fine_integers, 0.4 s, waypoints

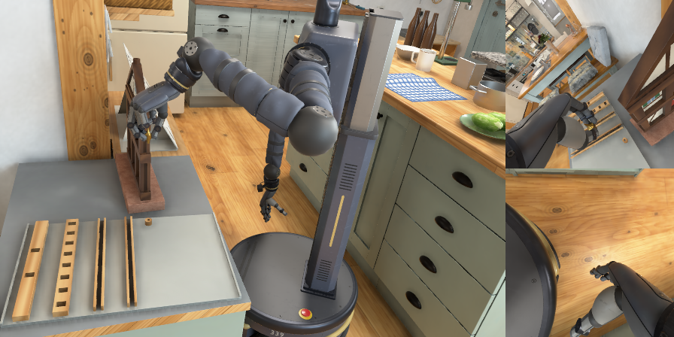R 121 -310 288, -65 17 -74, 69 -29 -67, 96, tips 15 -12 123, 21 106 124, 4 106 125, -13 107 122, -28 104 102. L 384 461 967, 1 0 -100, -88 -48 0, 7, tips 15 -36 124, 23 -57 125, 6 -59 125, -10 -42 57, -22 -41 51. Base. Camera -10 1325 1413, 14 -87 -48, -97 -22 12
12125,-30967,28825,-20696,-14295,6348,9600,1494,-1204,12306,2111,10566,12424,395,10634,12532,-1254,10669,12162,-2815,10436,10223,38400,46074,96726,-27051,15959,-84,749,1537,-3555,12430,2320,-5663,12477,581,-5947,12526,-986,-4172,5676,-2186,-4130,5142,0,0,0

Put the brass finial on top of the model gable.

12122,-30940,28817,-20691,-14298,6347,9600,1492,-1200,12307,2112,10562,12425,393,10631,12533,-1256,10666,12164,-2816,10434,10224,40485,42875,105707,-27112,15781,37,0,1613,-4561,12127,2234,-5260,12329,574,-5333,12244,-985,-4287,5568,-2135,-4097,5157,-6,0,3
